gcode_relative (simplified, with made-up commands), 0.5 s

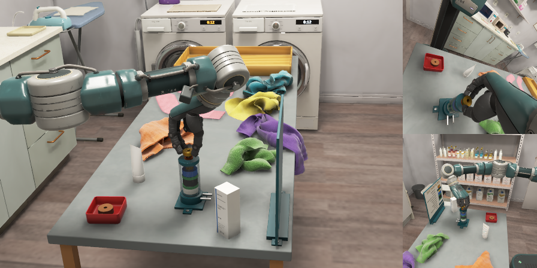R 609 -101 136, 0 0 -100, -76 65 0, 20, tips 15 29 125, 24 63 126, 6 64 126, -10 40 66, -22 39 59. Base. Camera 654 -1123 629, -1 91 -41, 100 -1 -5

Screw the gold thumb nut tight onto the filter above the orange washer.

G91 G1 X-0.3 Y-0.8 Z-0.4 A-0.2 B-0.3 C-47.4 S3.0
M100 (thumb) 1.6 12.1 -4.6
M100 (index) -1.2 -5.4 -2.2
M100 (middle) 0.0 -4.7 -2.3
M100 (ring) 0.0 0.1 -4.4
M100 (little) 1.1 0.0 -3.6
